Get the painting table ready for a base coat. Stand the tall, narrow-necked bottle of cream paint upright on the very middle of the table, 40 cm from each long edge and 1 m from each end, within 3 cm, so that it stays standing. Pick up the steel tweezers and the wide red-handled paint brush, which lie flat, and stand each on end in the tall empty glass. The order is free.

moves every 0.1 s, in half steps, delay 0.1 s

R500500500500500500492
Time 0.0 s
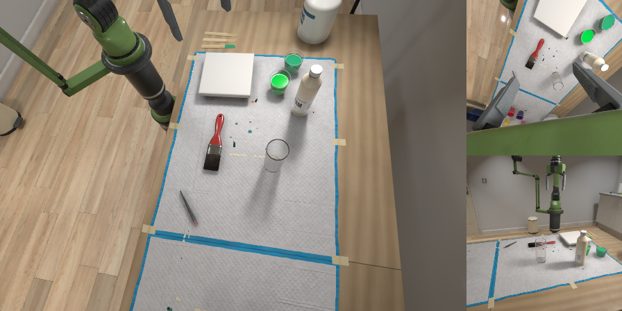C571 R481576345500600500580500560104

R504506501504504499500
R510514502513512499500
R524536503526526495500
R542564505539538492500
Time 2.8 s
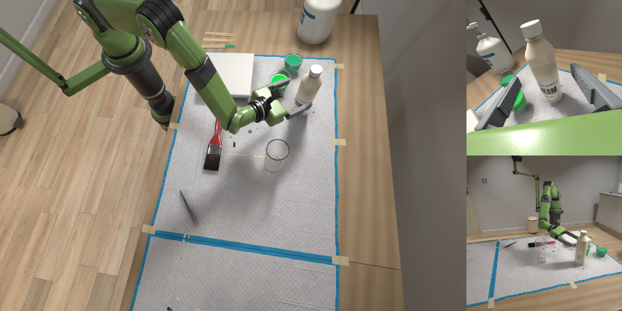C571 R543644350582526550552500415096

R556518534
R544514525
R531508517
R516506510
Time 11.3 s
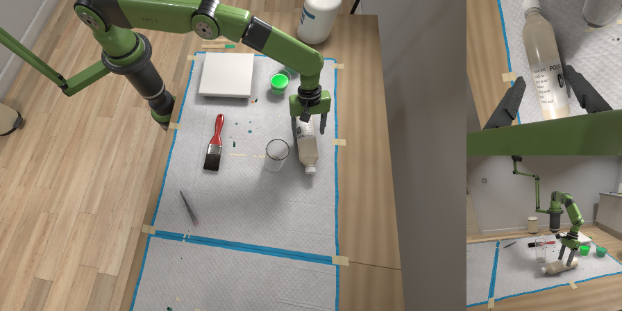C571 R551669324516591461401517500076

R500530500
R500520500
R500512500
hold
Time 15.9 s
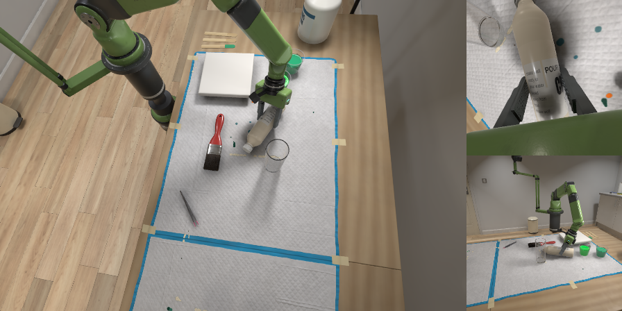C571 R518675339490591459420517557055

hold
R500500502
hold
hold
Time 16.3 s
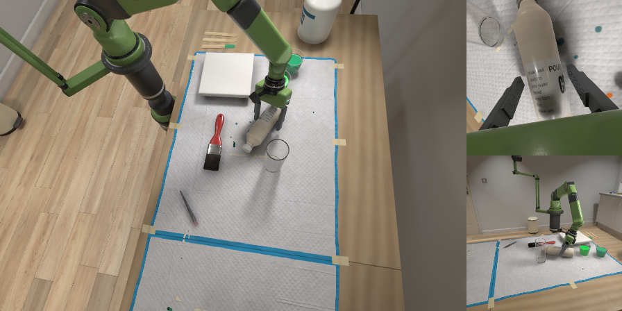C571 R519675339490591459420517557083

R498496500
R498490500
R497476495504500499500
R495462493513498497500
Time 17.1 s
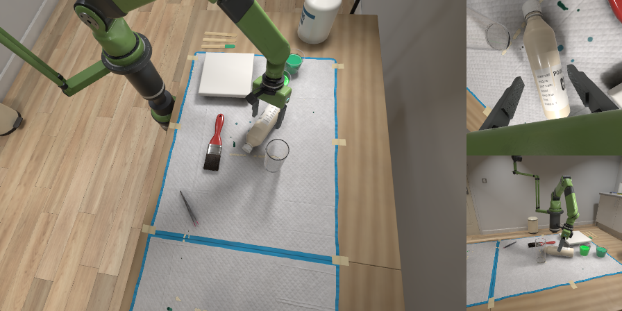C571 R517667337493595470419512558083

R493478492534496493500
R498486498524498495500
R500492502513498497500
hold
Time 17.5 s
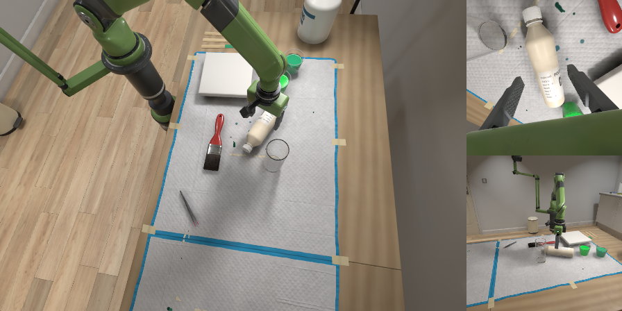C571 R515660335499600498418501558083

hold
hold
R498510500500502500500
R496520501
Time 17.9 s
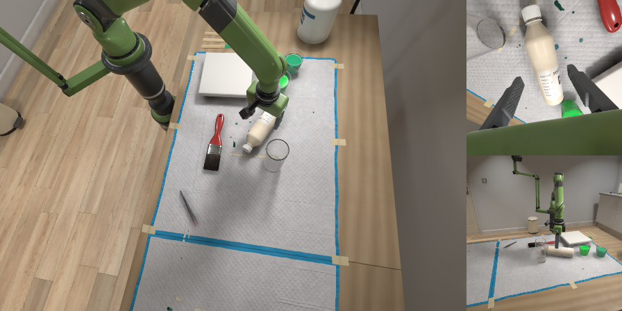C571 R515660335500600500418500557083

R496536501
R498548500
R500552500500502500500
R500548500
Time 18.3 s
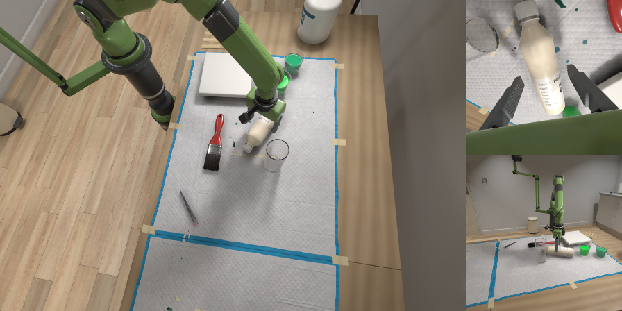C571 R514668335500600500419500558083

R500540500
R500530500
R500520500
R500512500
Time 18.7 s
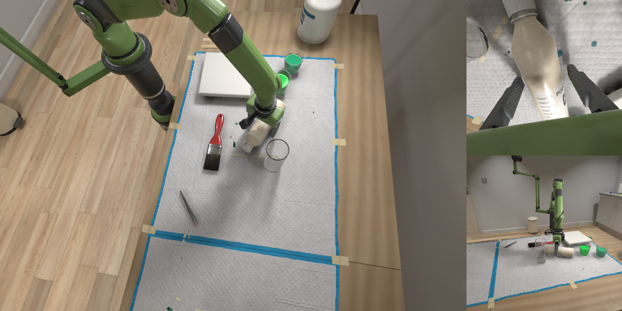C571 R514676335500600500419500559083

hold
hold
R500500500500500500465
hold
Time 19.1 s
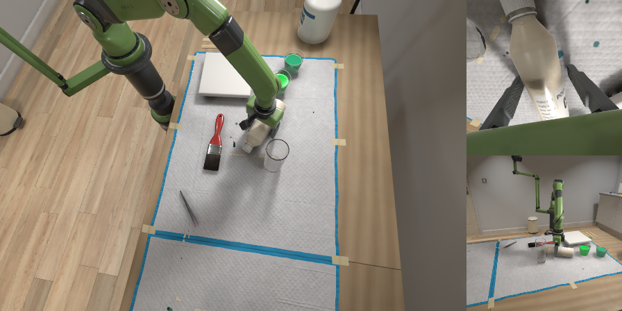C571 R514677335500600500419500559083

hold
hold
R500500500
hold
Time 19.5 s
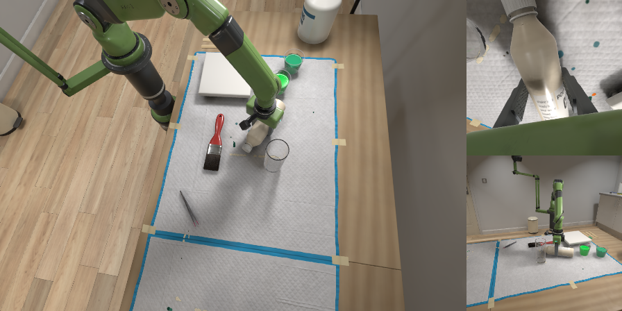C571 R514677335500600500419500559055

hold
hold
R500490500
R500476500
R500444498502506498500
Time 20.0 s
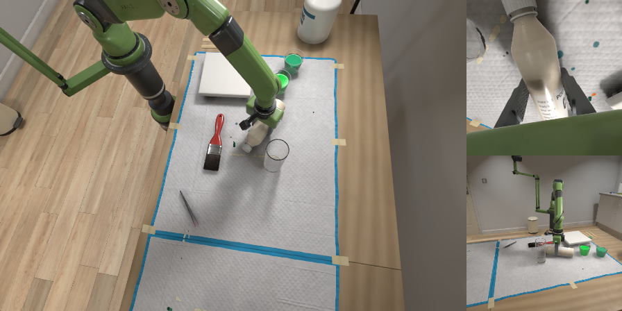C571 R514677335500600500419500559054

R497414495507514497500
R485388485511528494500
R471382472516542493500
R461392453522556490500
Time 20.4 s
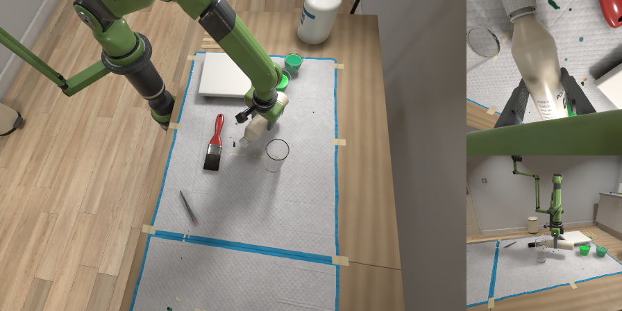C571 R513661334502600504426499567054

R459412442529564490500
R463432433531572490500
R471450433533572490500
R483466435535572491500
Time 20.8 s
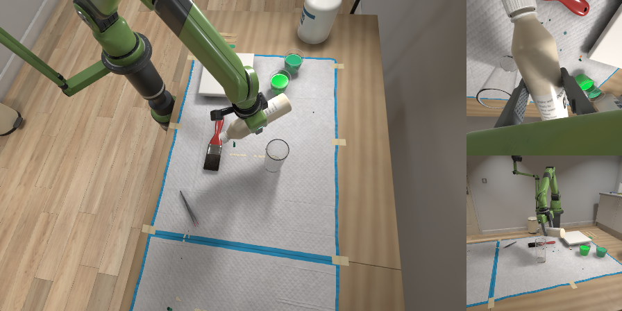C571 R505642322514597519462487592054

R491474437535572489500
R496482440535570489500
R499484438537570489500
R502486439539568490500
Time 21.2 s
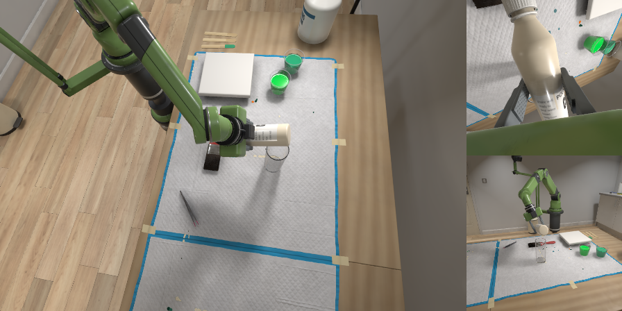C571 R503637310532590530504467594054

R505486438539568490500
R507488438541568488500
R509490438544566487500
R511492437544564485500
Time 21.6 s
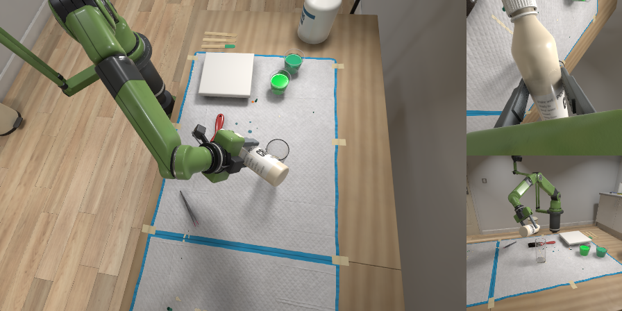C571 R504634296557576532547438563054

R511494437544564485500
R512494435546564483500
R512492433547562481500
R514492433547560479500
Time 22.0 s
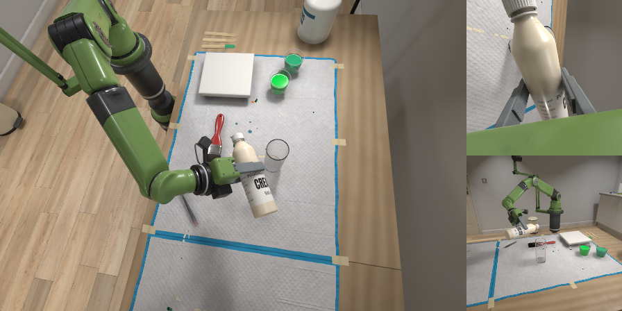C571 R506633283578559523558419512054

R512494431548560477500
R512496433548556475500
R512496431548556473500
R512498431547556471500
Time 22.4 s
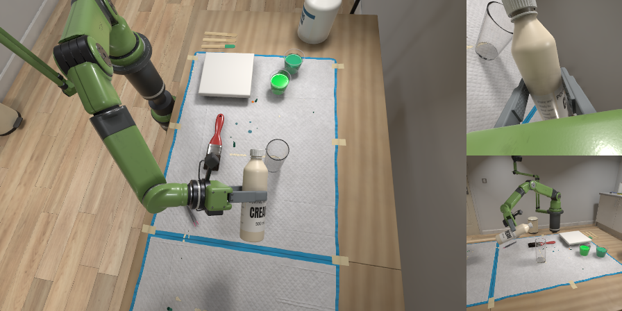C571 R509632268591540504539417460054

R510498431547556469500
R510500431548554465500
R510504433547552463500
R510508433545550460500
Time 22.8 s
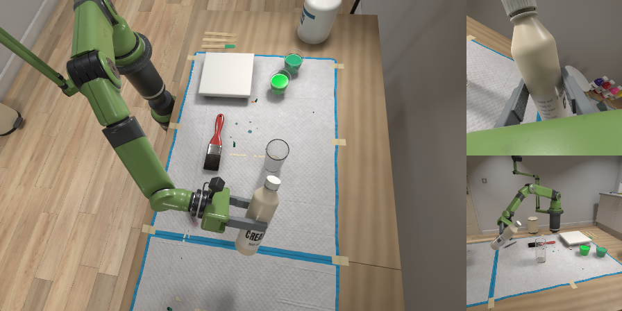C571 R511632256595525481504431428054

R508510434545550458500
R507518436544550454500
R504526440540548453500
R504544454533540458500
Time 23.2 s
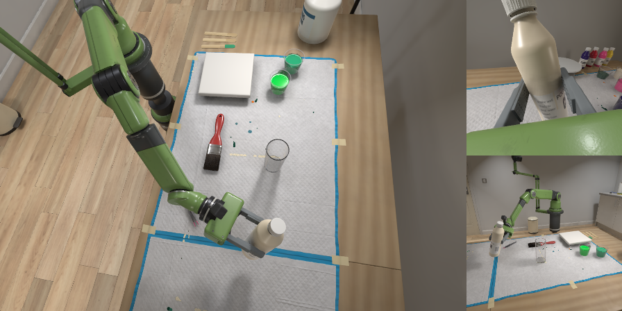C571 R513635239586507449453470417054

R503554468525532466500
R503550484514518481500
R505530497
R502516500
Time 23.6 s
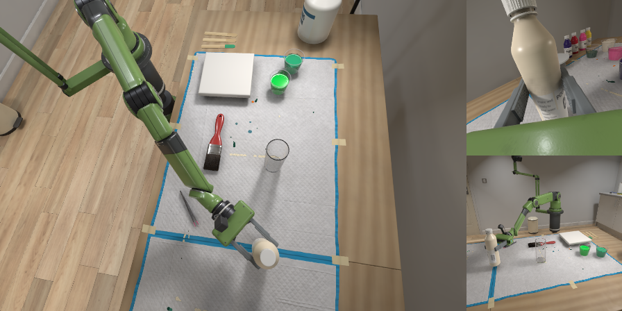C571 R513645232573500431431500427054

R502510502
R502504500
R502500500
hold
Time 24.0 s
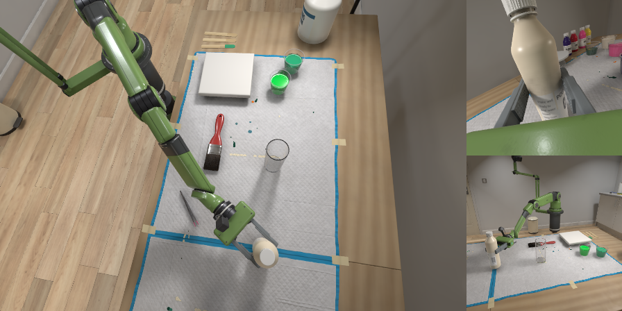C571 R513648232573500431431500427054

hold
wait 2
R500502500
R500506500
R500508500
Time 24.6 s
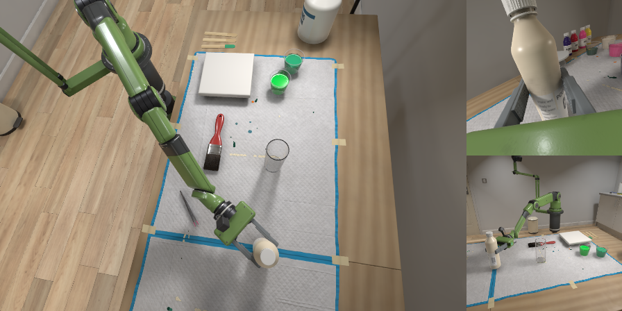C571 R513649232573500431431500427054

R500506500
R500508500
R500508500
R500508500
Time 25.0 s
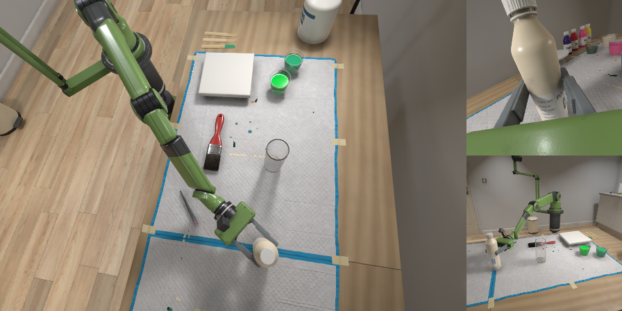C571 R513651232573500431431500427054

R500508500
R500510500
R500498500
hold
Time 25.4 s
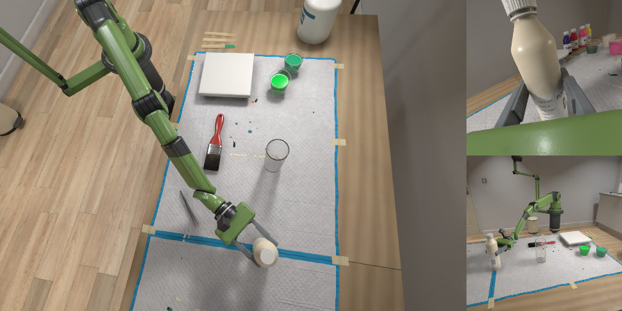C571 R513651232573500431431500427054

hold
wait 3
R500500500500500500532
hold
hold
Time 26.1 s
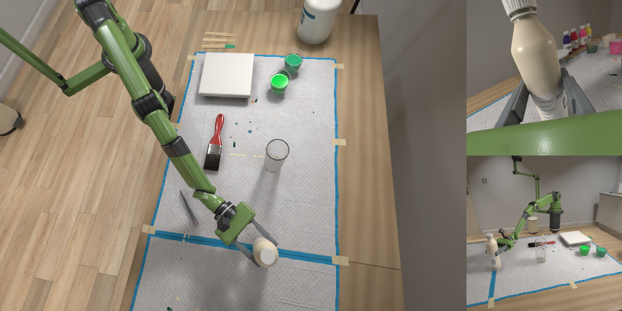C571 R513651232573500431431500427054

hold
hold
hold
R497502504
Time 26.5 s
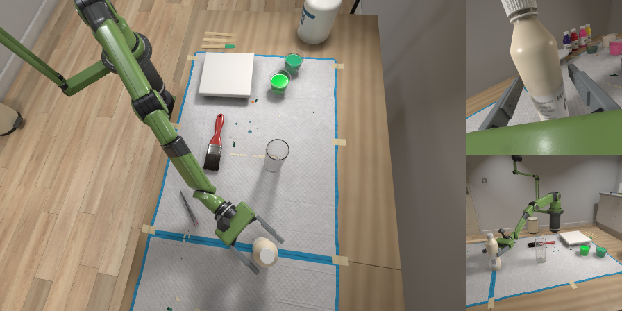C571 R513651232573500431431500427086

R492502509
R479500520
R462500535
R449496549
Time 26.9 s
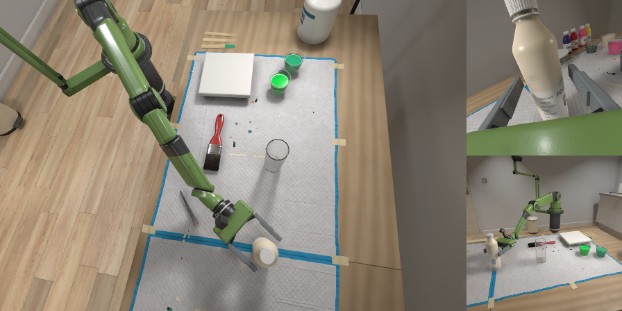C571 R512651233573500431431500427086

R441492557502502500500
R432486561504502501460
R417484566505502505460
R404490568511504508460
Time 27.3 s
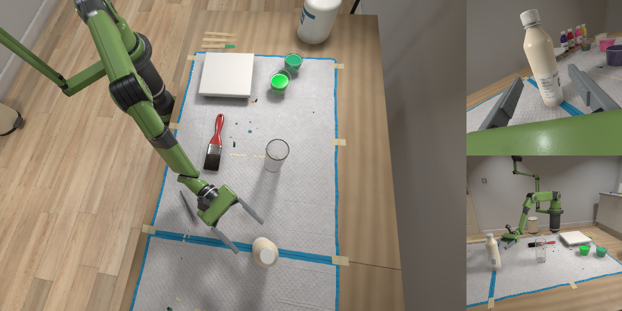C571 R499650245572501430430500428086

R395502570516508512460
R389512571519512514500
R388518568525514519500
R381522569530516523500
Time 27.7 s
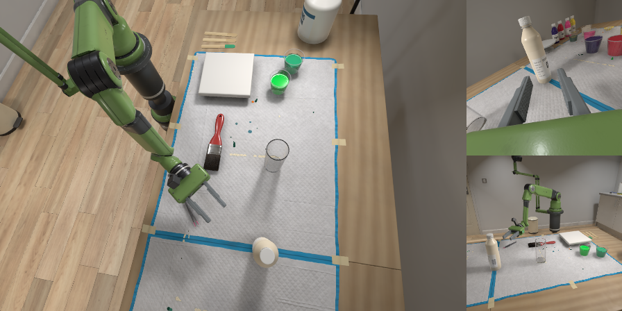C571 R477649259567514427426502432045

R381524569535518526500
R386536566539520529500
R403556553541522531500
R429564534534518525500
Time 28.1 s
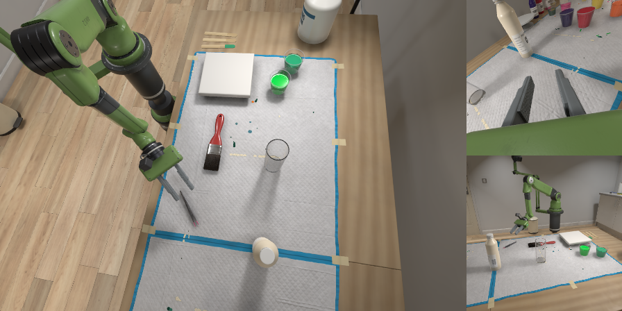C571 R453655273553543426418502443040

R465554513519510514500
R487536501509504506500
R498518498
hold
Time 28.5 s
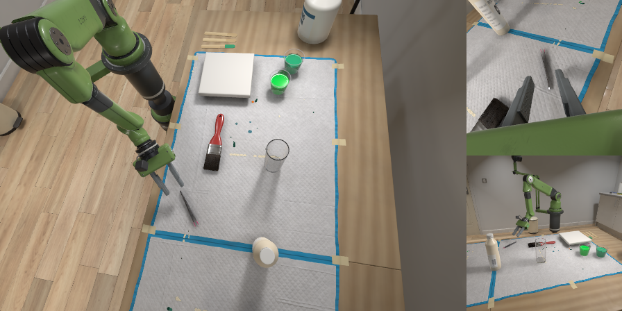C571 R444665277540559430413500450040

hold
hold
R500510498500502500480
R501522496
R504538491
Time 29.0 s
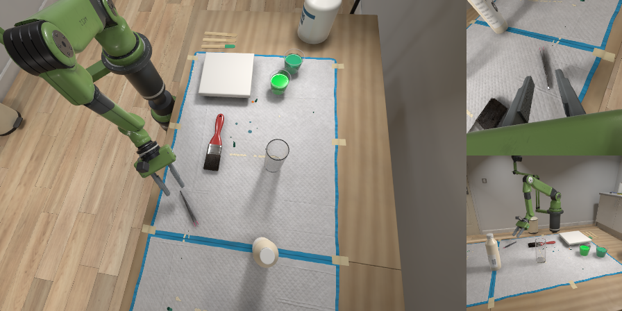C571 R444667277540560431413500451040

R507548487
R506544489
R506532493
R503520495
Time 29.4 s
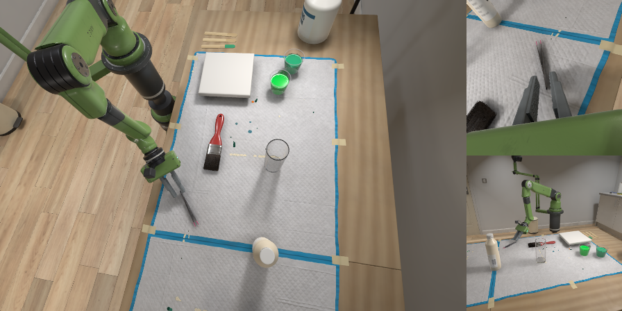C571 R445675274539560431413500451020

R503512496
R500506498
hold
hold
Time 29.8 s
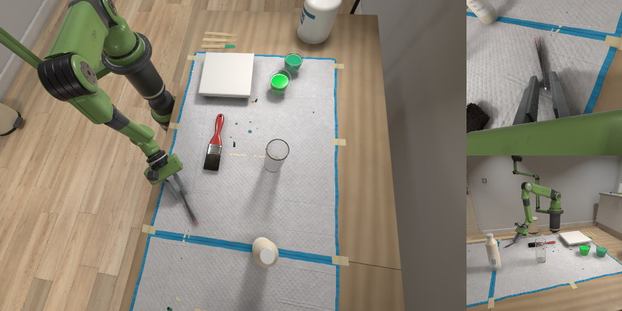C571 R445678274539560431413500451020

hold
R500500500500500500480
hold
hold
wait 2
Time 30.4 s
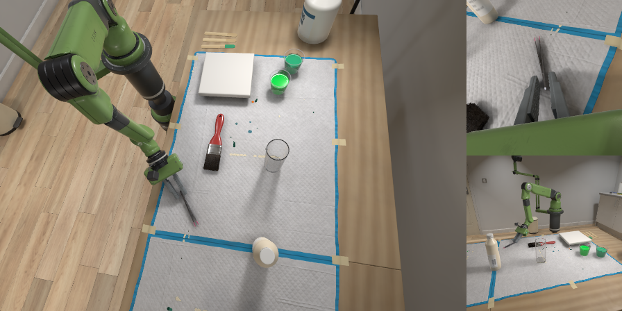C571 R445678274539560431413500451013

hold
hold
hold
R500494500
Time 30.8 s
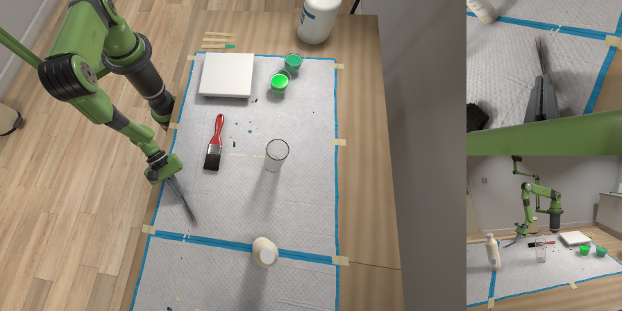C571 R445678274539560431413500451001

R500482500
R505458503497490495500
R517428506492472488500
R531414509490454480500
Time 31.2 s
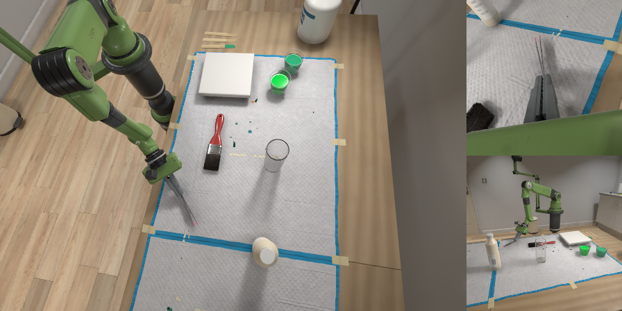C571 R446674274542559431414501449001

R542420513489442475500
R547434520489434475500
R548444526488428477500
R547450530492424482500
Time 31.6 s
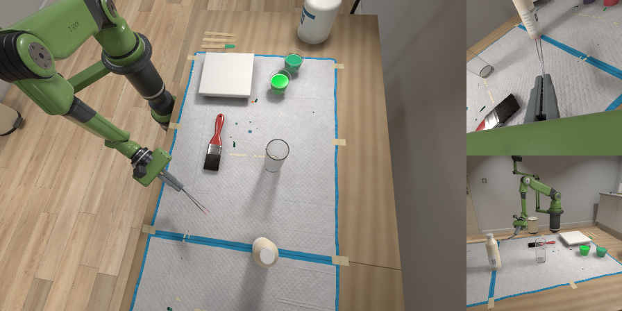C571 R454658277573546450440508420001

R546456534492420488500
R544460536491418494500
R543466538490418500500
R541468537489418506500
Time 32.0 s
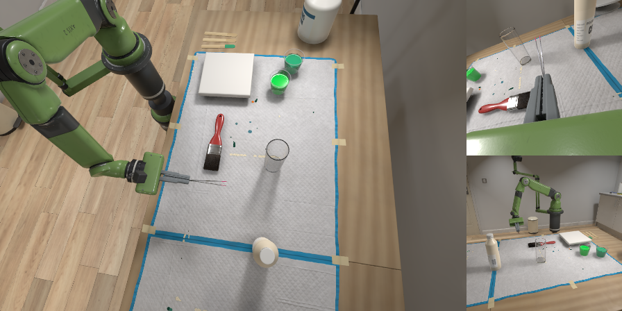C571 R463648283593536495493505400001

R539470537485420513500
R538472534479424520500
R537472530477426524500
R537470526472430529500
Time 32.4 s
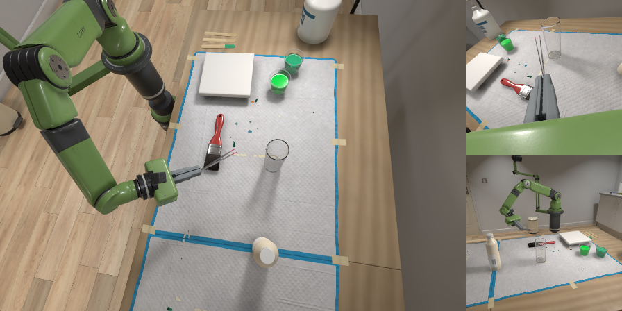C571 R471642290582543538543498410001

R539470520464434533500
R544468515456438534500
R547466512450444534500
R552462507444452535500
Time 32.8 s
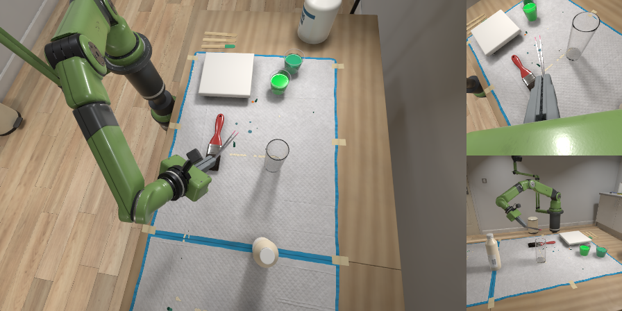C571 R480635295539573556585495448001

R558456504438458534500
R566450499435466529500
R574440499429472526500
R584434497426476519500
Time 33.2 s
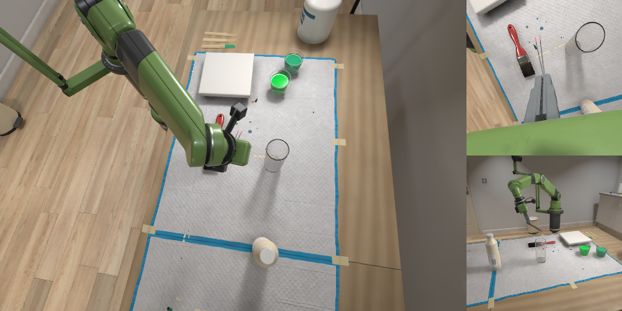C571 R490627297508595531597500475001

R596426500426480513500
R600434500429486508500
R596454502432492502500
R574480499445494499500
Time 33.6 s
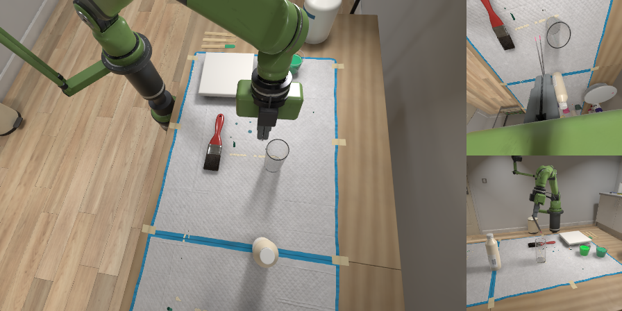C571 R511611297495596473600503491001

R537504498467496499500
R511514498486498499500
hold
R500502500
